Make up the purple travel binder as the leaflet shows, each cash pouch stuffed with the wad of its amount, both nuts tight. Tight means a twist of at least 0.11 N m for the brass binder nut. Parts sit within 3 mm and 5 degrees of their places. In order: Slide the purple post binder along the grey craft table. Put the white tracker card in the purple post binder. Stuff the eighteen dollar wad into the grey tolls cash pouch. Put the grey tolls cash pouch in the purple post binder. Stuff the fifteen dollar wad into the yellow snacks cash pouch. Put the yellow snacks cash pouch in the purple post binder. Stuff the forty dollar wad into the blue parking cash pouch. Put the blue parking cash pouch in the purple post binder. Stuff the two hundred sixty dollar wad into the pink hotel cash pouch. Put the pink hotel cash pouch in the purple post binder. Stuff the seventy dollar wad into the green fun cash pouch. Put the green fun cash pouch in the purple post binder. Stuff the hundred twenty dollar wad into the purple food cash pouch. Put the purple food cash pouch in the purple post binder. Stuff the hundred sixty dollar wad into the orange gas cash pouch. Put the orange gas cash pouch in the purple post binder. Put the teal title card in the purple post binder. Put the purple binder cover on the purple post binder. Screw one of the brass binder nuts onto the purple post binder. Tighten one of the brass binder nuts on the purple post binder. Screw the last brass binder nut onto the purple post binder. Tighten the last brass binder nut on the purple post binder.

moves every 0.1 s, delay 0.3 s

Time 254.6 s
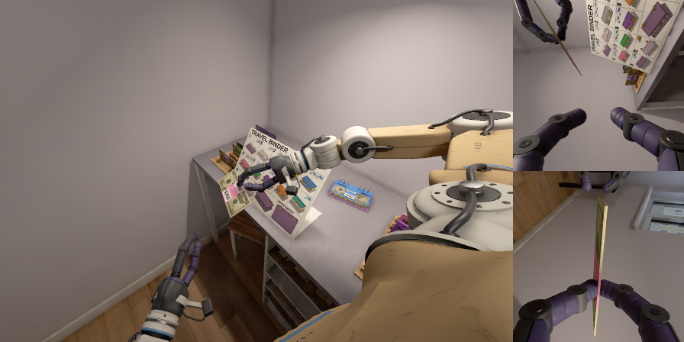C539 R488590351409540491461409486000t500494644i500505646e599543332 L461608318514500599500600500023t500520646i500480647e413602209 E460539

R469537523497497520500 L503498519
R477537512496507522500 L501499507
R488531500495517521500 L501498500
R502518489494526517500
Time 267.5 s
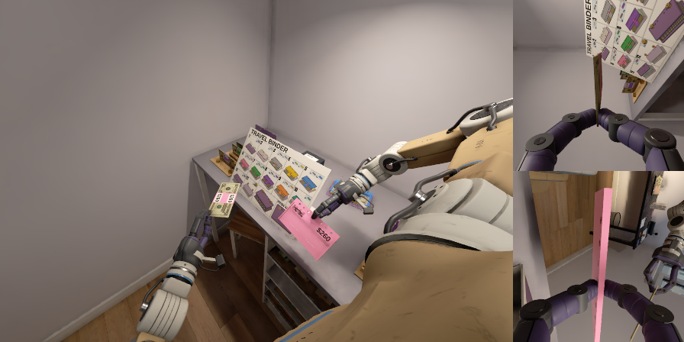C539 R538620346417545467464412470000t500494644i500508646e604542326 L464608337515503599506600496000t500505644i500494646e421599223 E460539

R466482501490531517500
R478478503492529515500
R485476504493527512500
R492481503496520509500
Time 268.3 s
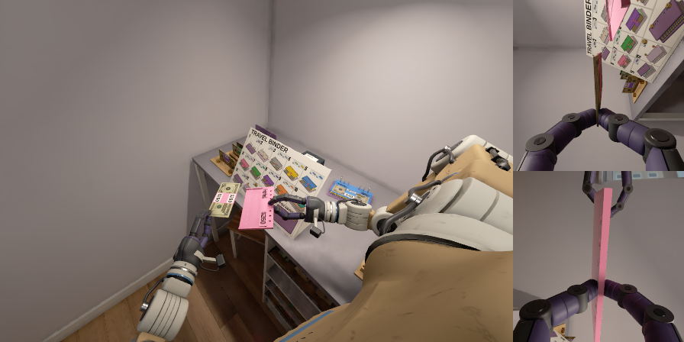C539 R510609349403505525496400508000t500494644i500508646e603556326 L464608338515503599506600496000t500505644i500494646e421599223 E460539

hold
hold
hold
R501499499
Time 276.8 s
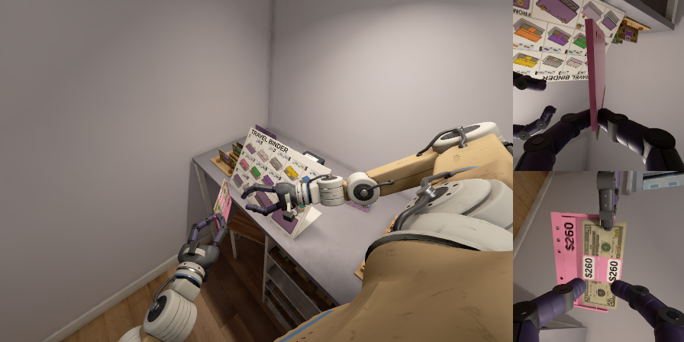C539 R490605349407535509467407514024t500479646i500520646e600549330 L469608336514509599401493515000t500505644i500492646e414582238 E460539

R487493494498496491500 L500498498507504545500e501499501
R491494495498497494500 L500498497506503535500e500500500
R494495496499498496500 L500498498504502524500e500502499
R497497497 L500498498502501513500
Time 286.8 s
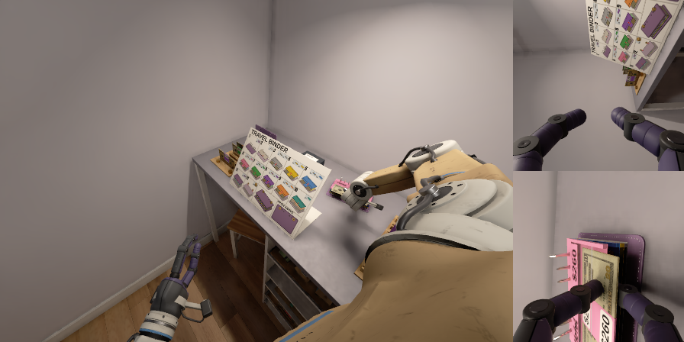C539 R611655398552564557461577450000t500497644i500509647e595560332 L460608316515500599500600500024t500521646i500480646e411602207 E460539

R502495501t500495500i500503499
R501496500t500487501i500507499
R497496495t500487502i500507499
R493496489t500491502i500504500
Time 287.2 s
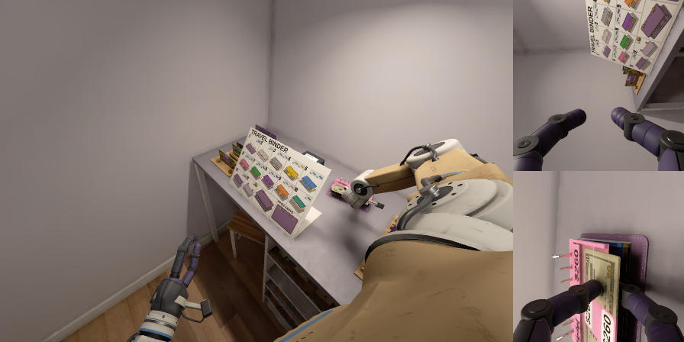C539 R612654398551564557461577449003t500494644i500513647e595559332 L460608316515500599500600500024t500521646i500480646e411602207 E460539

R489496485499500501500t500497501
R486497486498499502500i500499500
R485496494495498505500
R484496503492497508500
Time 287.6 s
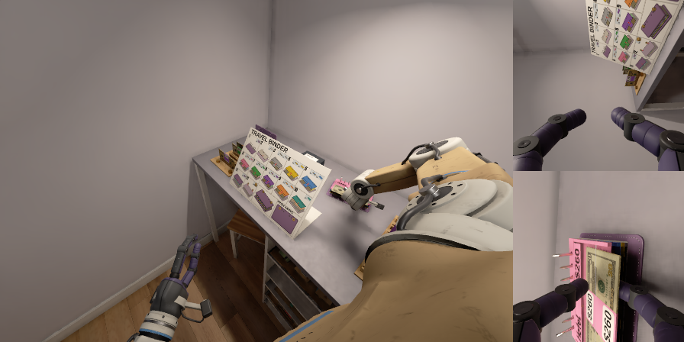C539 R610653395551565557460576449021t500482646i500520647e596558331 L460608316515500599500600500024t500521646i500480646e411602206 E460539

R483496508490496510500
R484496508490496510500i500499500
R488495506493497508500
R492496503496498505500
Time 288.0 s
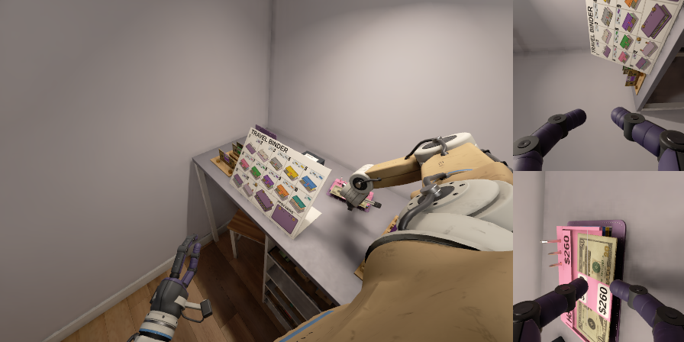C539 R603653395542575552456566440020t500482646i500519647e597555331 L460608316515500599500600500024t500521646i500480646e411602207 E460539

R496497500498499502500
R499498499499500501500
R500498499
hold
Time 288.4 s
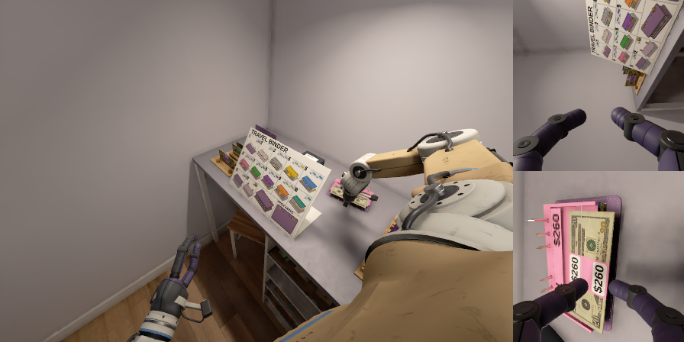C539 R599652397534581547453558434020t500482646i500518647e597553332 L460608316515500599500600500024t500521646i500480646e411602206 E460539

hold
hold
R499500498t500505500i500495500
R498502498499500501500
R497505497498499501500t500505500i500495500
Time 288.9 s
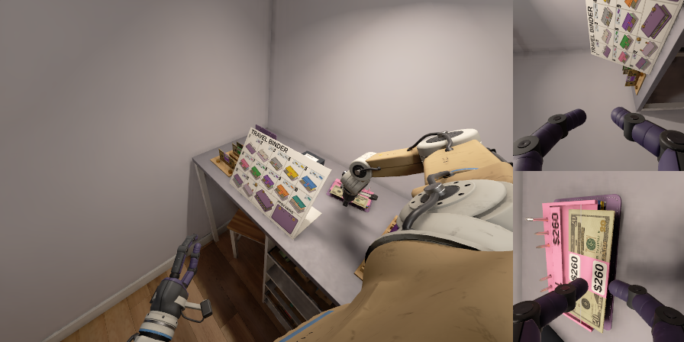C539 R599652398534582547452558434020t500482646i500518647e597553332 L460608316515500599500600500024t500521646i500480646e411602206 E460539

R496506497498499502500t500505500i500494500
R497505497t500505500i500495500
R498503497499500501500t500505500i500494500
R501500500t500505500i500494500
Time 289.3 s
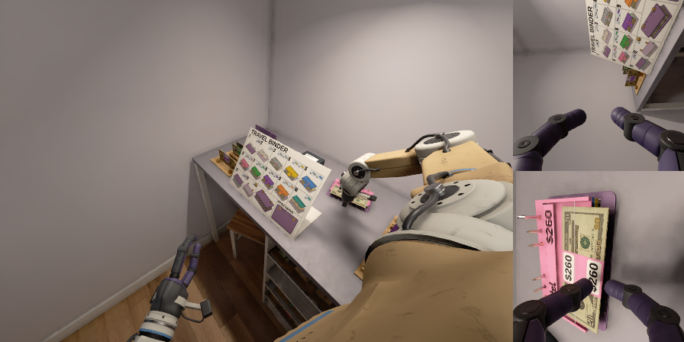C539 R598655397532583545452555432008t500488646i500512647e596555332 L460608316515500599500600500024t500521646i500480646e411602206 E460539

R503499503t500503499i500495498
R505498506t500513494i500480490
R506498507t500524486i500465477
R506497506t500531478i500457465
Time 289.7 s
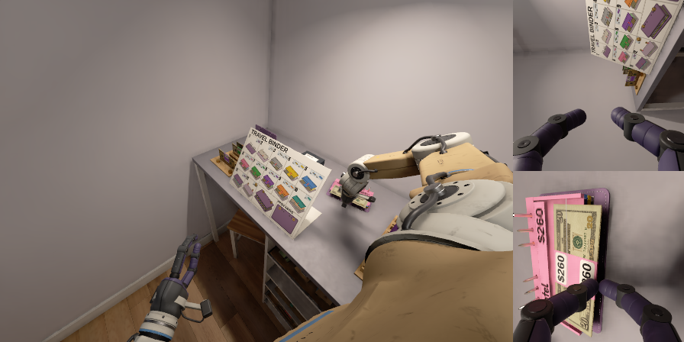C539 R598656398531584544452554431000t500493646i500507647e595556333 L460608316515500599500600500024t500521646i500480646e411602207 E460539

R505497505
Rt500530479
R501498500i500458466
hold
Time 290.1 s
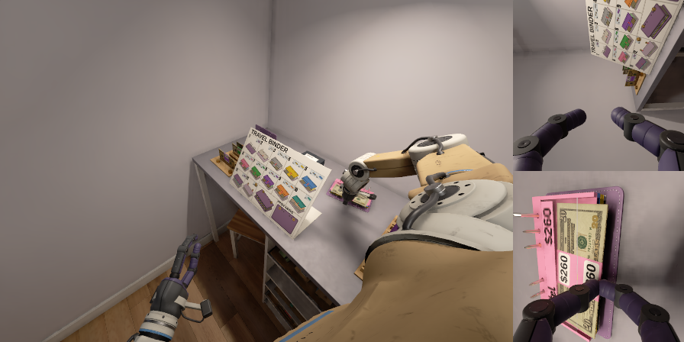C539 R600656401531584544452554431000t500496645i500505646e594557333 L460608316515500599500600500024t500521646i500480646e411602206 E460539

hold
R500498499
R501498500
R502498502
R503498502
R503498502
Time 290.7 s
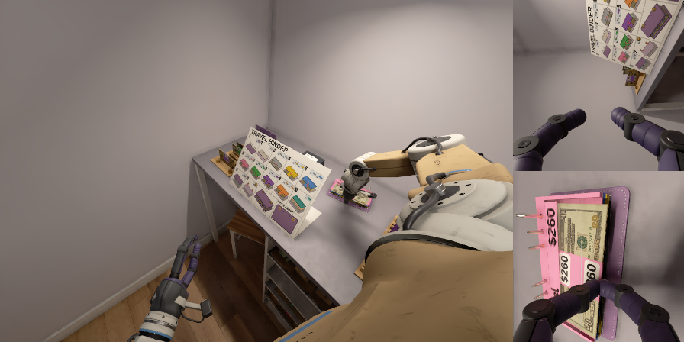C539 R601656402531584544452554431000t500496645i500505646e594557333 L460608316515500599500600500024t500521646i500480646e411602206 E460539

R503498502
hold
hold
hold
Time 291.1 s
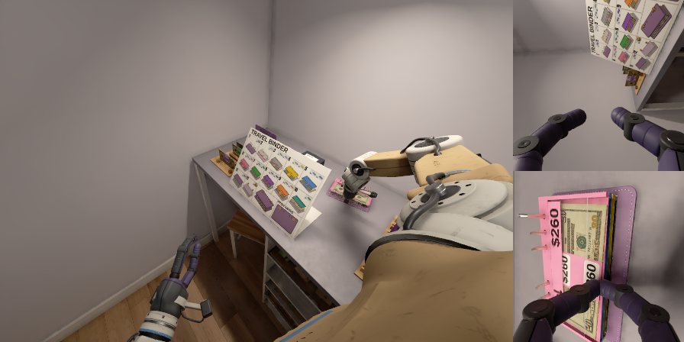C539 R602656403531584544452554431000t500496645i500505646e593558333 L460608316515500599500600500024t500521646i500480646e411602206 E460539

R499494496t500526483i500462471
R496489494500500501500t500510493i500480487
R492482498499500504500t500491500i500505499
R488475504497500509500t500485501i500515501
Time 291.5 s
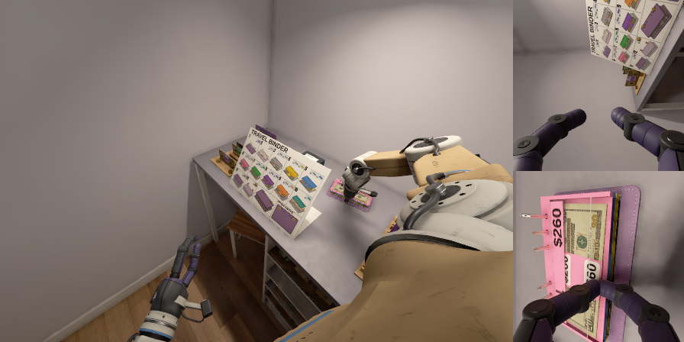C539 R602655403531584544452554431000t500496645i500505646e594557333 L460608316515500599500600500024t500521646i500480646e411602207 E460539

R483465510495501514500t500487502
R480458511495501518500
R479458508497502519500
R481462504499503518500t500499500
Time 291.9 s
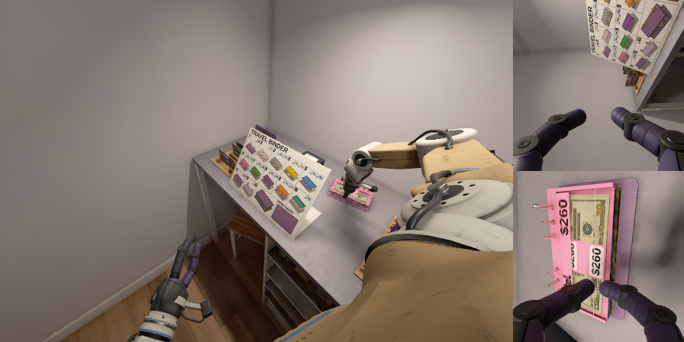C539 R597646405522589541446546430016t500483646i500515646e596551333 L460608316515500599500600500024t500521646i500480646e411602206 E460539

R486472501500503513500
R491483499500502508500
R494491499500501505500
hold
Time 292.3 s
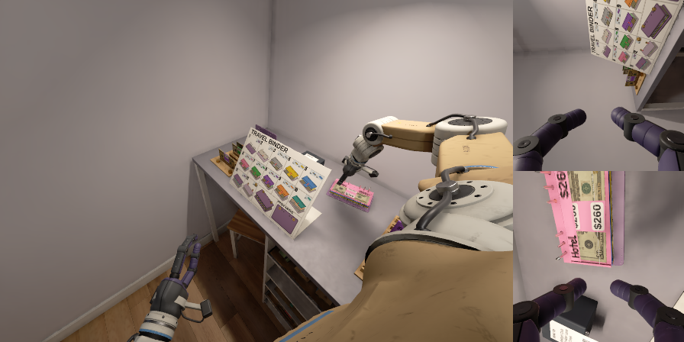C539 R589632408502592538434530431023t500480646i500520647e599545331 L460608316515500599500600500024t500521646i500480646e411602206 E460539

hold
hold
B501500500
B505499500
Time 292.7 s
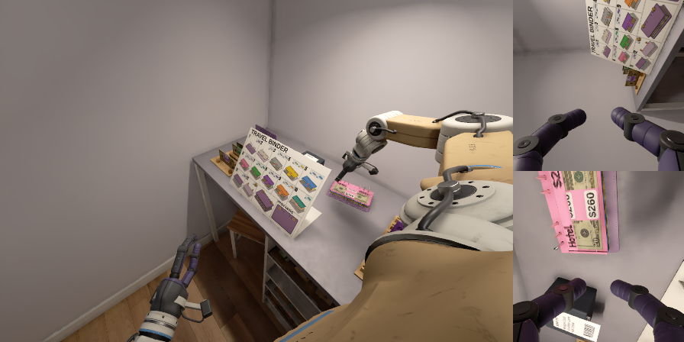C539 R587630408498592538432527432023t500480646i500520647e599544331 L460608316515500599500600500024t500521646i500480646e411602206 E460539

B510497500
B516495500
B521494500
B526493500
B530492500
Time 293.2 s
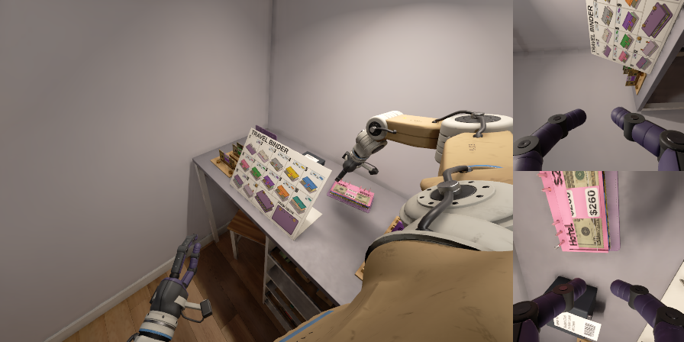C539 R587630408498592538432527431023t500480646i500520647e598545333 L460608316515500599500600500024t500521646i500480646e411602208 E460539

B535490499
B539489499
B542488500
B545487500
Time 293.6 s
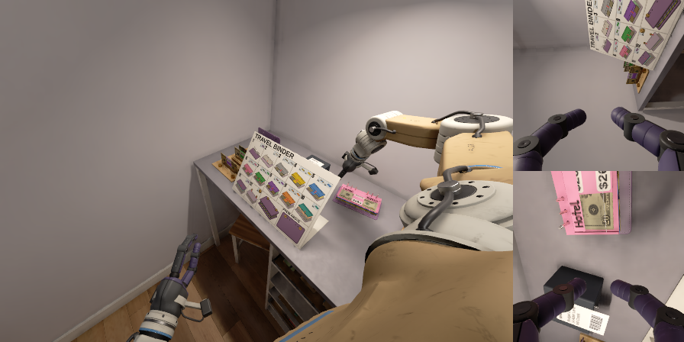C539 R587630408498592538432527431023t500480646i500520647e598544334 L460608316515500599500600500024t500521646i500480646e410602209 E460539

B547487500
L500498497 B550486500
B550486500
B551486499
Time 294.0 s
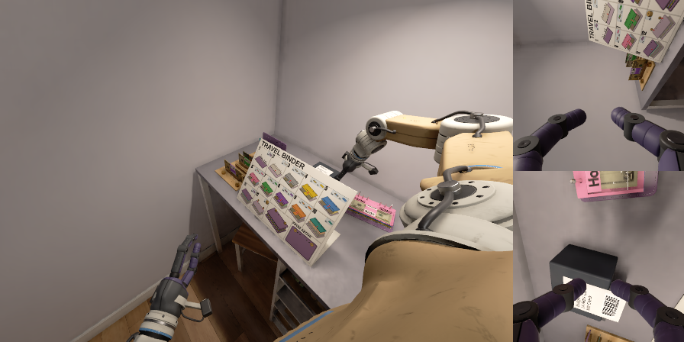C539 R587630408498592538432527431023t500480646i500520647e598544334 L460608316515500599500600500024t500521646i500480646e410602209 E460539

B550486499
B549486500
B547486500
B545487500
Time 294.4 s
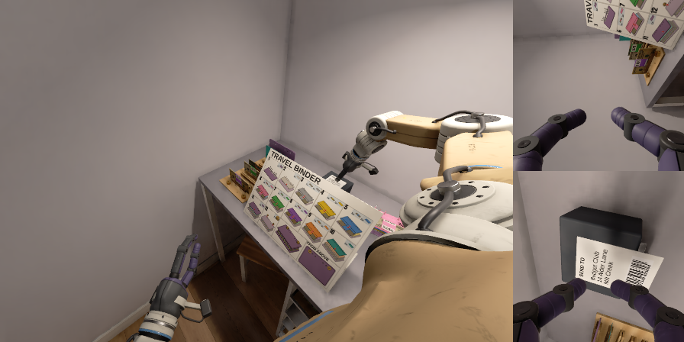C539 R587630408498592538432527431023t500480646i500520647e598544333 L460608316515500599500600500024t500521646i500480646e410602209 E460539

B543488500
B539489500
B536490499
B532491499
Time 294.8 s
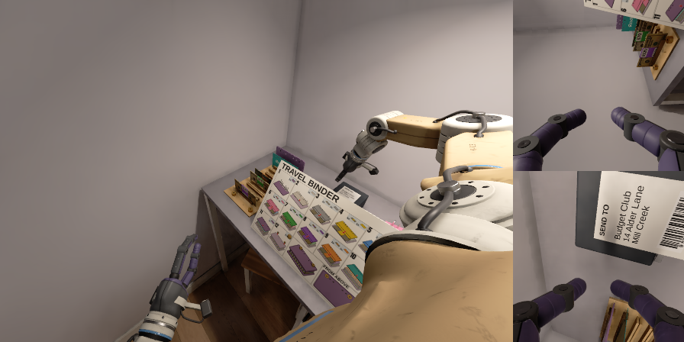C539 R588630408498592538432527431023t500480646i500520647e599544332 L460608315515500599500600500024t500521646i500480646e410602208 E460539

B526493500
B522494500
B516495500
B511497500
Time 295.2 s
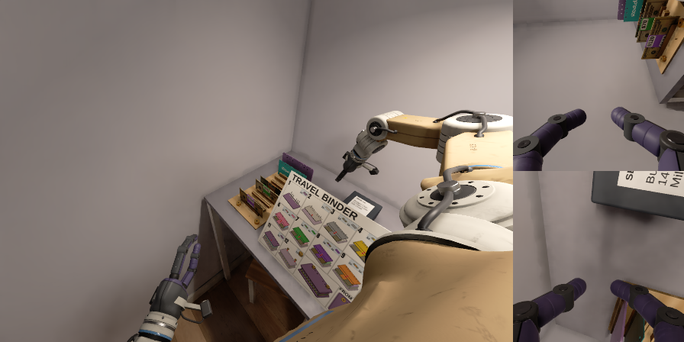C539 R588630407498592538432527431023t500480646i500520647e599544331 L460608315515500599500600500024t500521646i500480646e411602207 E460539

hold
hold
hold
hold
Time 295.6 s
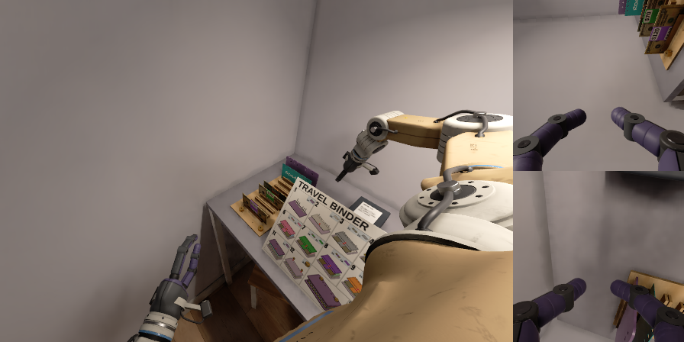C539 R588630407498592538432527431023t500480646i500520647e600544330 L461608315515500599500600500024t500521646i500480646e411602205 E460539

hold
hold
hold
hold
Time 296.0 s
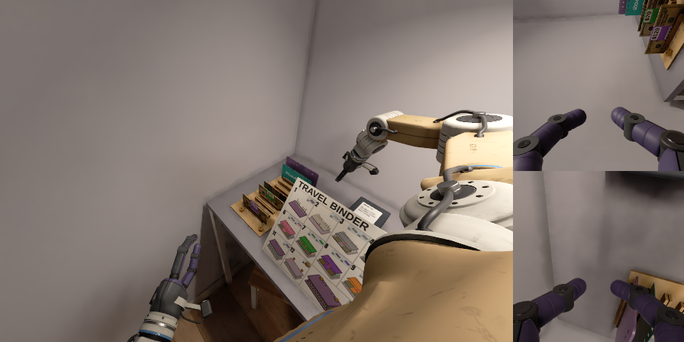C539 R587630408498592538432527431023t500480646i500520647e599544331 L460608316515500599500600500024t500521646i500480646e411602207 E460539

R496496493500500503500
R491493488500500507500
R482490481501501515500
R473488475500502522500
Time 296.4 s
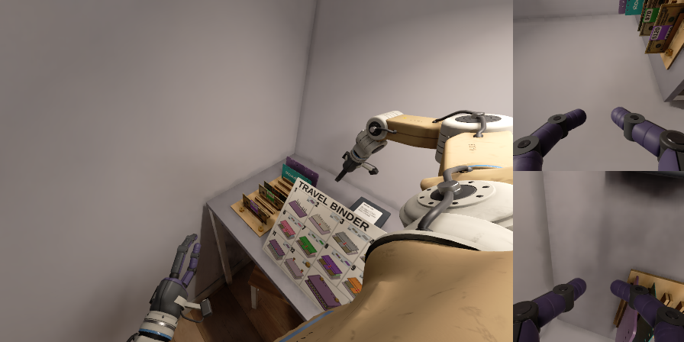C539 R587630408498592538432527431023t500480646i500520647e600544330 L460608315515500599500600500024t500521646i500480646e411602206 E460539

R460489476499505528500
R449493482497508530500
R440502492495510526500
R438508503494510518500
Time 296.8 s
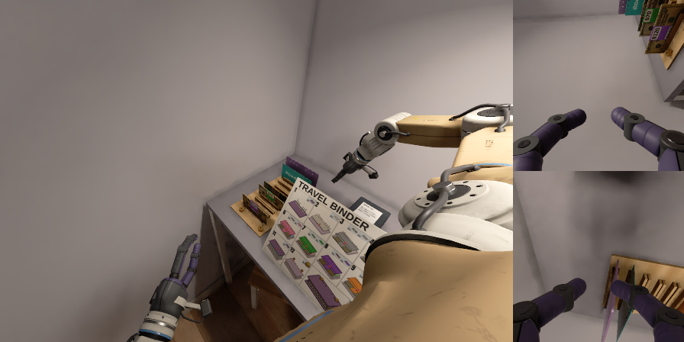C539 R578626400477589539426510433023t500480646i500520647e606536324 L460608315515500599500600500024t500521646i500480646e411602206 E460539

R436513508494507509500
R435514508493504500500
R435515504493499491500
R436513499493494484500e440527536
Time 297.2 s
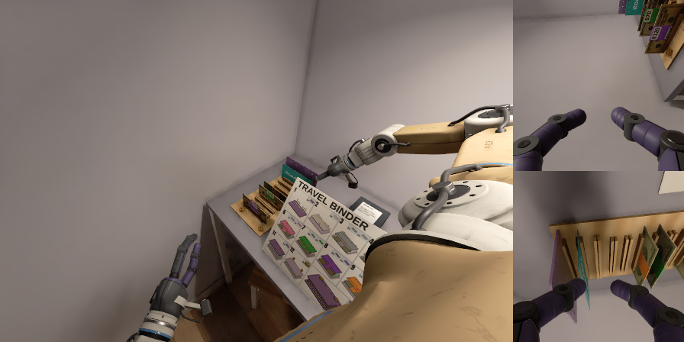C539 R553628399456581537419481445023t500480646i500520647e601543329 L460608316515500599500600500024t500521646i500480646e411602207 E460539

R442510494494491480500e432519533
R452505491496490480500e433509527
R467503490497491484500
R480500493498494489500
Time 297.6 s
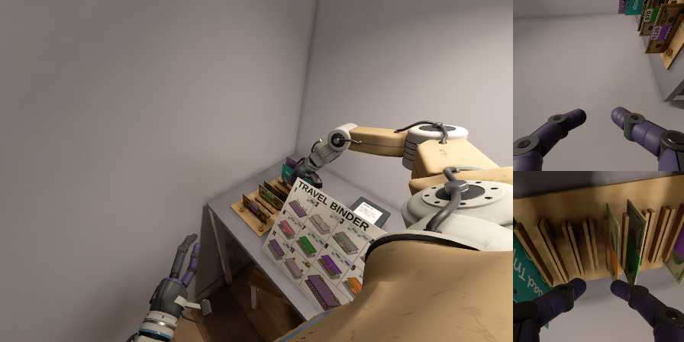C539 R526635400466590527419486444023t500480646i500520647e580554342 L460608315515500599500600500024t500521646i500480646e411602206 E460539

R491499495499497494500
hold
hold
hold
